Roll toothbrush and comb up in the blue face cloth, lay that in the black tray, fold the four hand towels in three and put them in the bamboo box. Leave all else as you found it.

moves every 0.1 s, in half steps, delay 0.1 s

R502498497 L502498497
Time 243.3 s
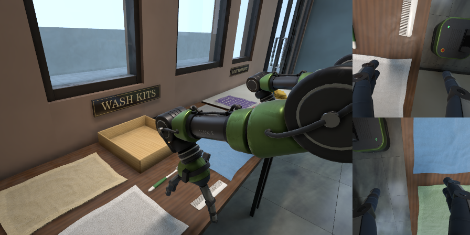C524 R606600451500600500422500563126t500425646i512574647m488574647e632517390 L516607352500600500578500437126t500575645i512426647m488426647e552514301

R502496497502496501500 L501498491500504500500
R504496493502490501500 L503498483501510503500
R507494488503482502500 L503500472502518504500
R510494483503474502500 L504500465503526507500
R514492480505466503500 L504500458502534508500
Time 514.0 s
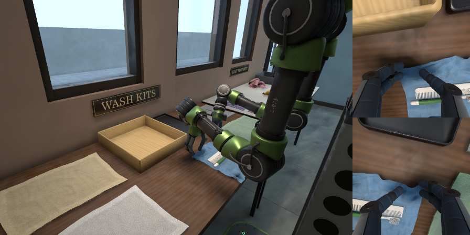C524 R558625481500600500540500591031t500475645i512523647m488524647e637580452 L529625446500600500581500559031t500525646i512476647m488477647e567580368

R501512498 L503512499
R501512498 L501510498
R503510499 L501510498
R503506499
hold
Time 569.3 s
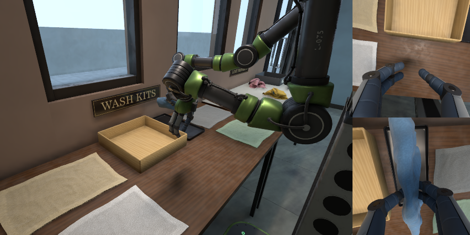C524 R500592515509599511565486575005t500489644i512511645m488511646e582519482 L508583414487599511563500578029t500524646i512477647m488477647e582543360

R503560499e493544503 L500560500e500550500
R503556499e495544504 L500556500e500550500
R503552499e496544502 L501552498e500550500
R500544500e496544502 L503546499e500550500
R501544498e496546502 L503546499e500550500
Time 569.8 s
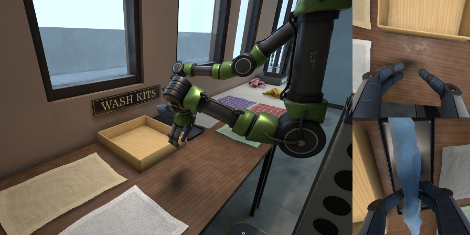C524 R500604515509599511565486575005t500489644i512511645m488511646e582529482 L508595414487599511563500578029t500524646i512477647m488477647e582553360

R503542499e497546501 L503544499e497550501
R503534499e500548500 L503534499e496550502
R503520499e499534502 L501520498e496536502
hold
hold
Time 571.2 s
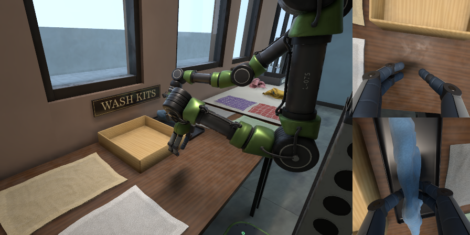C524 R500612515509599511565486575005t500489644i512511645m488511646e582540482 L508603414487599511563500578029t500524646i512477647m488477647e582563360

R500512496
R500512496501500498500
R502512497
R502512497503500499500
R501512498503500499500
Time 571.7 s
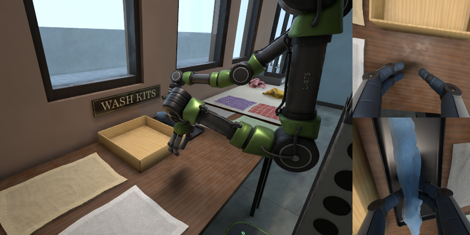C524 R500615515510599512564484575005t500489644i512511645m488511646e580539482 L508603414487599511563500578029t500524646i512477647m488477647e582563360

R501512498
R503512499503500499500
R504512500504500498500
R505510503504500498500
R506508506505500496500
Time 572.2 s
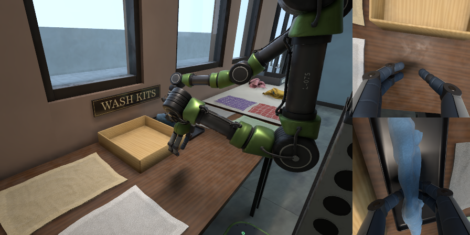C524 R500619515512598514564482574005t500489644i512511645m488511646e579538482 L508603414487599511563500578029t500524646i512477647m488477647e582563360

R508508507
R509508505505500496500
R509508505505500496500
R509508505505500496500
R508508507504500498500
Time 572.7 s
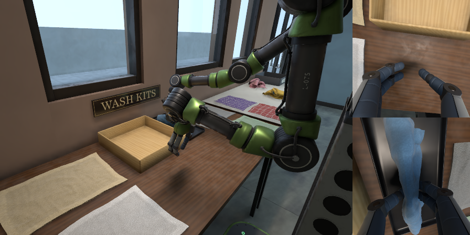C524 R501621516515597517564478574005t500489644i512511645m488511646e578537482 L508603414487599511563500578029t500524646i512477647m488477647e582563360

R509508508504500498500
R509506508504500498500
R509504508505500496500
R509504508505500496500
R509504508
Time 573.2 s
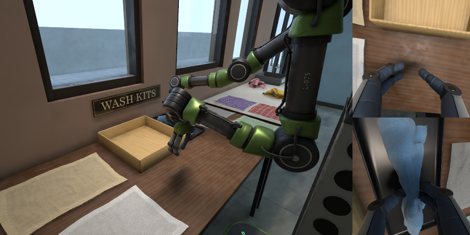C524 R503622518517597520563474573005t500489644i512511645m488511646e577535483 L508603414487599511563500578029t500524646i512477647m488477647e582563360

R511506509504500498500
R513506510504500498500
R511506509505500496500
R511504509
R511504509504500498500
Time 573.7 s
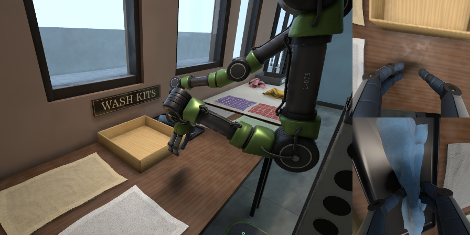C524 R504624520519595523562470572005t500489644i512511645m488511646e577535483 L508603414487599511563500578029t500524646i512477647m488477647e582563360

R511504509504500498500
R511504509505500496500
R511504509
R509504508504500498500
R501498498500500500500
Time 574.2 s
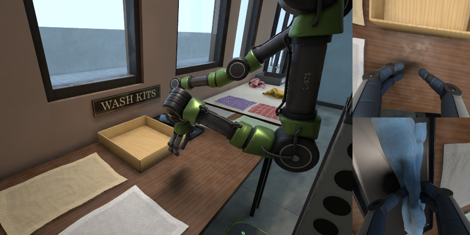C524 R506625522522594525561467571005t500489644i512511645m488511646e576534484 L508603414487599511563500578029t500524646i512477647m488477647e582563360

hold
R500498496
hold
hold
hold
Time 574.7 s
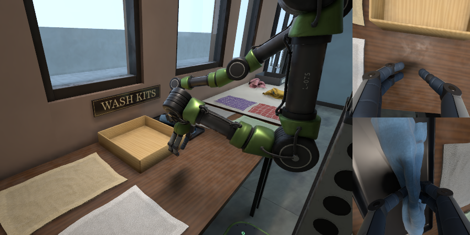C524 R506625522522594525561467571005t500489644i512511646m488511646e576534484 L508603414487599511563500578029t500524646i512477647m488477647e582564360

hold
hold
hold
hold
R502498497499500502500t500497501i500503501m500502500
R500498496497500505500t500482502i500516501m500516501
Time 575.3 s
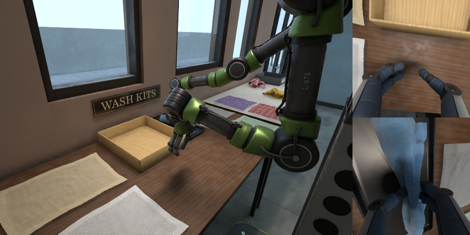C524 R506625522522594525561467571005t500489644i512511646m488512646e576534484 L508603414487599511563500578029t500524646i512477647m488477647e582563360

R499498495t500471502i500527501m500527501
R500500493494500506500t500469501i500526500m500527500
R502502492492498505500t500470501i500518500
R502506492492498505500t500474500
R502508492492500505500t500477500m500503500
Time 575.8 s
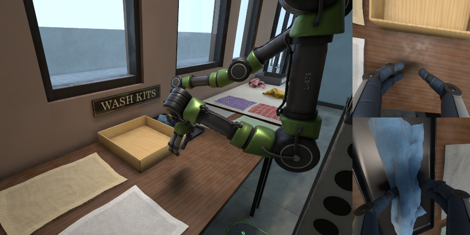C524 R505623521516596521563473573059t500464644i512540647m488540646e578536484 L508603414487599511563500578029t500524646i512477647m488477647e582563360

R501508494493500503500t500480500
R502510492493500503500t500483500
R502510492493500503500
R503508490493500503500t500491500
R503508490495500504500t500494501
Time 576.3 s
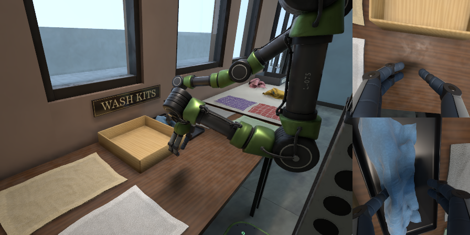C524 R504623520512598516564480574074t500449644i512541647m488541647e579536484 L508603414487599511563500578029t500524646i512477647m488477647e582564360

R501506491496500502500t500498501
R501506491496500502500t500501501
R502504492496498502500t500502501
R503504495496498502500t500503501
R503502495t500504501
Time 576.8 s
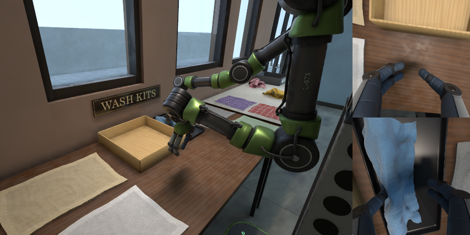C524 R503623519508599512564485575074t500450645i512541647m488541647e581538484 L508603414487599511563500578029t500524646i512477647m488477647e582564360

R502502497498500499500t500505501
R504502498t500505500
Rt500504500
Rt500503500
Rt500502500
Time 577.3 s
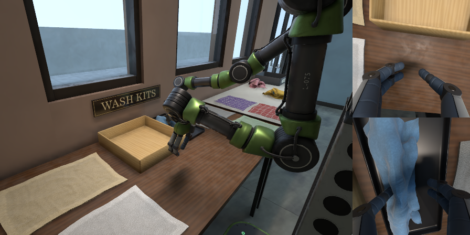C524 R503624518508599511564487576067t500457646i512541647m488541647e581537485 L508603414487599511563500578029t500524646i512477647m488477647e582564360

Rt500502500
hold
hold
Rt500500499
hold
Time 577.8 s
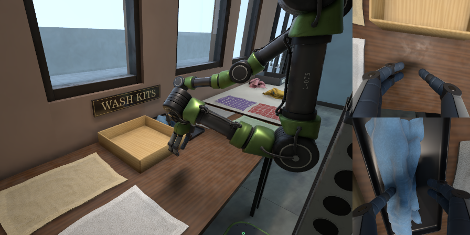C524 R503624518508599511564486576065t500459646i512541647m488541647e581537485 L508603414487599511563500578029t500524646i512477647m488477647e582563360

Rt500499499
R503494499t500499500
R503486499499500502500
R503478499498500503500
R503470499495500504500
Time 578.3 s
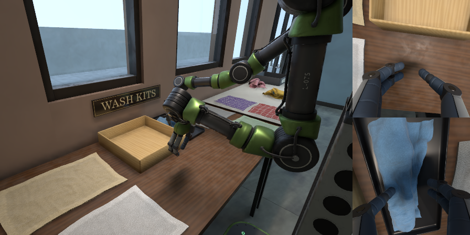C524 R503622518508599510564487576066t500458645i512541647m488541647e582538484 L508603414487599511563500578029t500524646i512477647m488477647e582563360

R503464499495500504500
R503460499494500506500
R503456499496500507500
R503454499499500509500
R504452500501500510500
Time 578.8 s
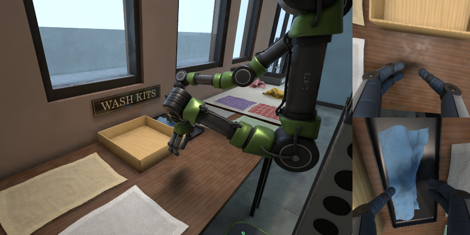C524 R503615518504600507565492576066t500458645i512541647m488541647e585541484 L508603414487599511563500578029t500524646i512477647m488477647e582563360

R504450500500500512500
R506452501500500512500
R504452500502500513500
R504456500503500511500
R504458500501500510500
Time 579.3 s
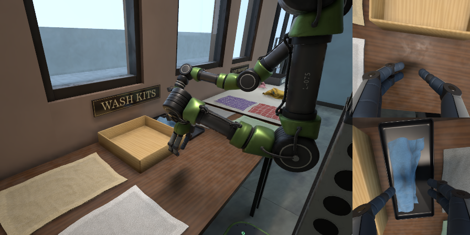C524 R503603519494599509565497576066t500458645i512541647m488541647e592547481 L508603414487599511563500578029t500524646i512477647m488477647e582563360

R504462500500500507500
R504468500500498507500
R503476499
R503486499
hold
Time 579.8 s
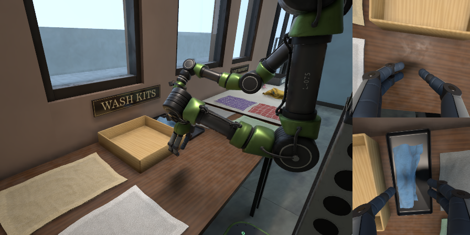C524 R504597519489599509565500576066t500458645i512541647m488541647e594548480 L508603414487599511563500578029t500524646i512477647m488477647e582563360

hold
hold
L507498504501504503500
L514498511500510507500
L522500518501518514500
L527500521503524518500
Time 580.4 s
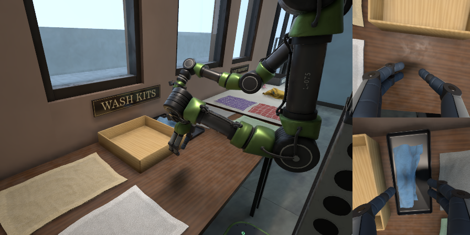C524 R504597519489599509564500576066t500458645i512541647m488541647e594548481 L509603416485598511566501576029t500524646i512477647m488477647e583563359

L530500525503528523500
L531498526504532525500
L535500528504534525500
L535500530504534525500
L535500530504534525500
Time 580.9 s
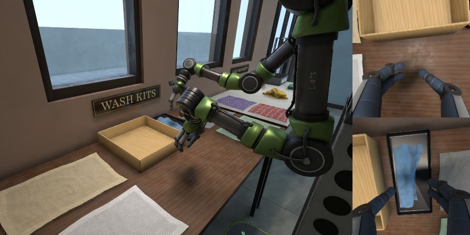C524 R504597519489599509564500576066t500458645i512541647m488541647e594548481 L514603421472595517578512561029t500524646i512477647m488477647e587562354

L535500530504534525500
L536500529504534525500
L535500530504534525500
L534502532505534526500
L531502535505534526500
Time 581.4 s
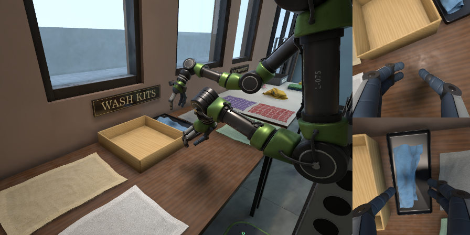C524 R504597519489599509564500576066t500458645i512541647m488541647e594548481 L521603428460588528588527540029t500524646i512477647m488477647e590560345

L530506536501534526500
L525508540498534527500
L521510543498534527500
L519512546498534527500
L518512548495532527500
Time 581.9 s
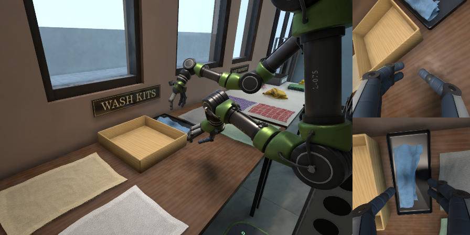C524 R504597519489599509564500576066t500458645i512541647m488541647e594548481 L527605438452577541587547515030t500524646i512477647m488477647e584559339

L518512548495532527500
L516512547495532527500
L516512547495534527500
L516512547495534527500
L516514547496534526500
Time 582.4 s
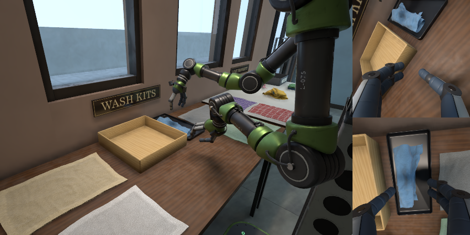C524 R504597519489599509564500576066t500458645i512541647m488541647e594548481 L530607448448569550578563494030t500524646i512477647m488477647e578561341

L516514547496532526500
L516512547496532526500
L516512547495532527500
L516512547497534528500
L516512547497534528500
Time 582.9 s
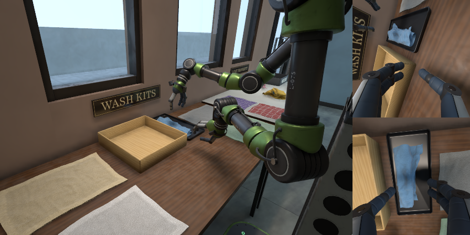C524 R504597519489599509564500576066t500458645i512541647m488541647e594548481 L534610460448559562557578473030t500524646i512477647m488477647e572563347

L516512544495534527500
L513512540496530526500
L512510538496528523500
L511508532497522517500
L509506524497516512500
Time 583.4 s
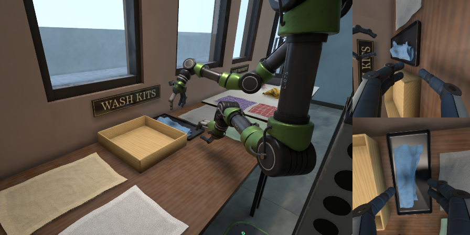C524 R504597519489599509564500576066t500458645i512541647m488541647e594548481 L536613469453552571534585461030t500524646i512477647m488477647e570563351

L505504515499510509500
hold
hold
hold
R501506498
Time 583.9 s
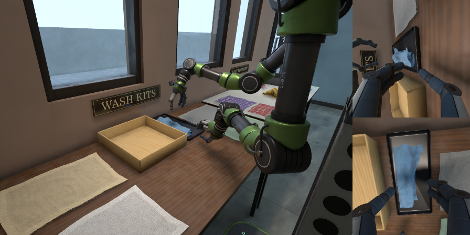C524 R504597519489599509564500576066t500458645i512541647m488541647e594548481 L537614473455550574525587457030t500524646i512477647m488477647e570564353

R498516499498500499500
R497528498497500498500
R497536498494502494500
R498546496494502494500
R496550495492500493500
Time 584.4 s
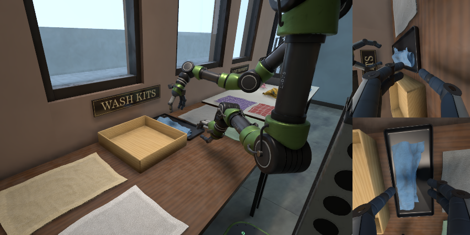C524 R503602519492599506565501576066t500458645i512541647m488541647e592547481 L537614472455550574526587457030t500524646i512477647m488477647e570564353

R496554495492500493500
R495554497492500493500
R495552497494500494500
R498546496494500494500
R498538496
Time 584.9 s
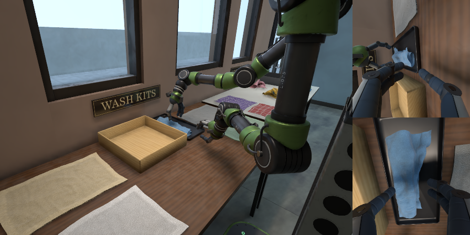C524 R502614518497600501565501576066t500458645i512541647m488541647e587542485 L537614472455550574526587457030t500524646i512477647m488477647e570564353

R498526496497500498500 L503498499
R499516497
hold
hold
hold
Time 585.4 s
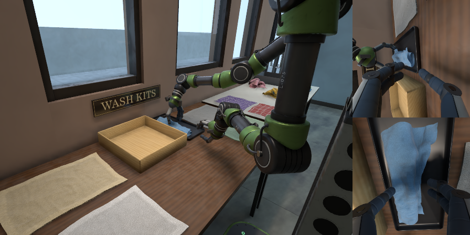C524 R501619518499600499565502576066t500458645i512541647m488541647e583538487 L537614473455550574526587457030t500524646i512477647m488477647e570564353

hold
R503500499
R503504499
R503508499
R502510497
R501512498
R501512498
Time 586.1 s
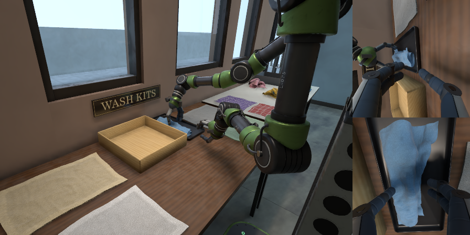C524 R502621518499600499565502576066t500458645i512541647m488541647e583538487 L537614473455550574526587457030t500524646i512477647m488477647e570564353

R503512499
R504512498
R504512498
R504512498
R503510499
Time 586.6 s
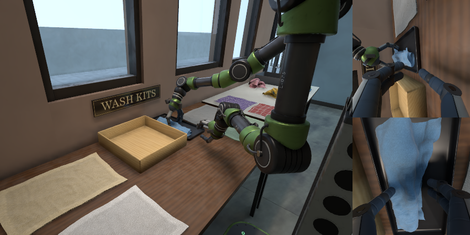C524 R502624518499600499565502576066t500458645i512541647m488541647e582536488 L537614473455550574526587457030t500524646i512477647m488477647e570564353

R503510499
R501506498
hold
R503498499
Rt500499501
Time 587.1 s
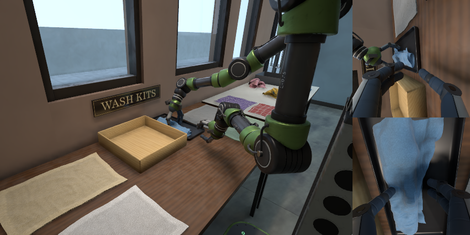C524 R502626518498600499565502576065t500458645i512541647m488541647e580534489 L538614472455550574526587457030t500524646i512477647m488477647e570564353

R503498499
hold
hold
hold
R502500497497500501500t500505500i500495500m500495500
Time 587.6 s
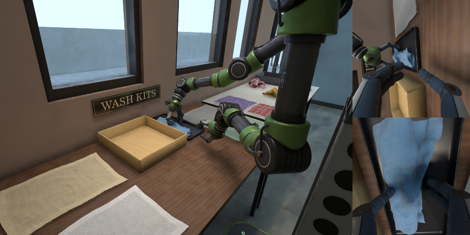C524 R502625518498600499565502576066t500458646i512541647m488541647e580535489 L537614473455550574526587457030t500524646i512477647m488477647e570564353

R503502499495500501500
R503502499493500503500i500495500m500495500
R504502500493500503500t500505500i500495500m500495500
Rt500505500i500495500m500495500
R506500501t500505500i500495500m500495500
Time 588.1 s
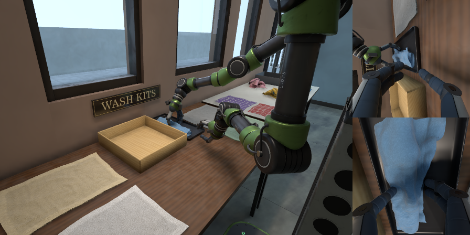C524 R501626518496600494565507576056t500462646i512535647m488535647e579533491 L537614472455550574526587457030t500524646i512477647m488477647e570564353

R506500501t500505500i500495500m500495500
R506500501500500500500t500505500i500495500m500495500
Rt500505500i500495500m500495500
R506498501t500506500i500494500m500495500
Rt500506500i500494500m500495500
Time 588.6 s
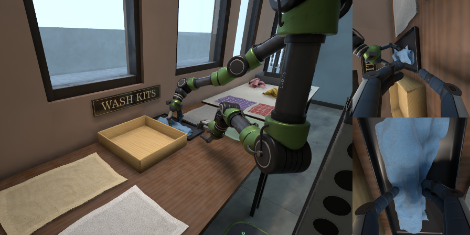C524 R502626518496600494565508576043t500467646i512527647m488528647e579532492 L537614472455550574526587457030t500524646i512477647m488477647e570564353

R506500501t500506500i500494500m500495500
R506500501t500506500i500494500m500495500
Rt500501500i500494500m500494500
R506500501i500494500m500494500
Ri500494500m500494500
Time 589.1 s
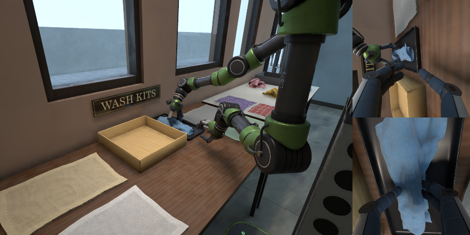C524 R502626519496600494565508576032t500472646i512520647m488521647e580532492 L537614472455550574526587457030t500524646i512477647m488477647e570564353

R506500501i500494500m500494500
Ri500494500m500494500
R506498501i500494500m500494500
Ri500494500m500494500
Ri500494500m500494500
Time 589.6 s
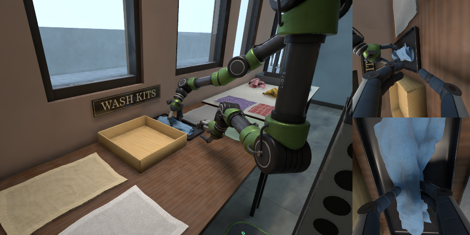C524 R503625520496600494565507576025t500470646i512512647m488513647e580533492 L537614472455550574526587457030t500524646i512477647m488477647e570564353

Ri500494499m500494499
Ri500494499m500494499
Ri500494500m500494500
Ri500495500m500495500
Ri500495500m500495500
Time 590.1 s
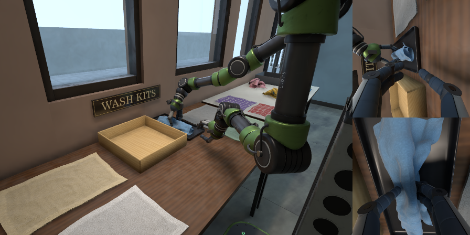C524 R503625520496600494565507576017t500470646i512503647m488505647e580533492 L537614473455550574526587457030t500524646i512477647m488477647e570564353

Rt500503499i500498499m500499499
Rt500507498i500496498m500497498
Rt500508498m500497498
Rt500508498i500496498m500496498
Rt500505499m500497499
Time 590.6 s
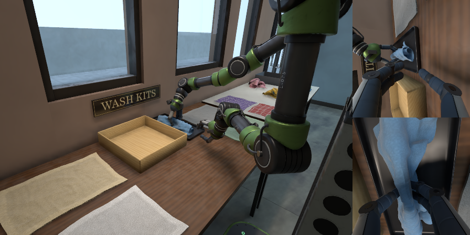C524 R503626520496600494565507576008t500476644i512500646m488501645e580533492 L537614473455550574526587457030t500524646i512477647m488477647e570564353

hold
hold
hold
R504494498
R504490498
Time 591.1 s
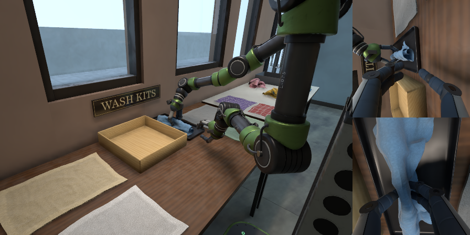C524 R503626520496600494565507576006t500476644i512499645m488500645e580533492 L537614473455550574526587457030t500524646i512477647m488477647e570564353

R502484497499500502500t500504499i500497499
R500480496
R500478496
R500476496501500503500m500497499
R499474495
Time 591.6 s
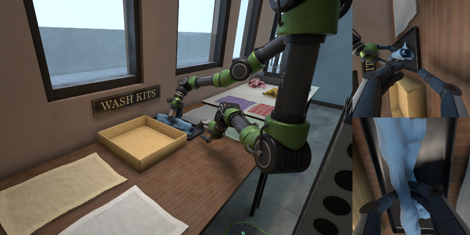C524 R503622519495600494565508576006t500477644i512499646m488500645e583537490 L537614473455550574526587457030t500524646i512477647m488477647e570564353

R498476492499500502500
R494476490
R491478488496500502500
R490480485
R490482485496500502500
